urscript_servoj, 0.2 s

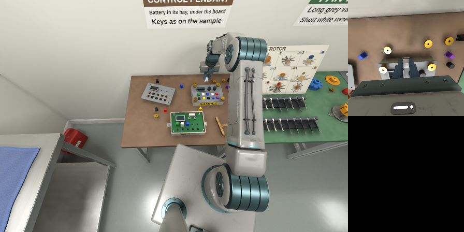R joints -15 61 4 68 -5 52 -3, 679 191 85, 0 0 -100, 40 -92 0, 15. Torso joints 572. Base. Camera -15 172 785, 45 16 -88, 33 -94 0
servoj([-0.2574, 1.0605, 0.0777, 1.1809, -0.0876, 0.9022, -0.0605])
rq_move(220)
set_torso([0.572])
set_base([0.000, 0.000, 0.0000])

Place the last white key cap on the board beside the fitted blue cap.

servoj([-0.2758, 0.9315, 0.0730, 1.4427, -0.0853, 0.7705, -0.0212])
rq_move(229)
set_base([0.000, 0.000, 0.0002])
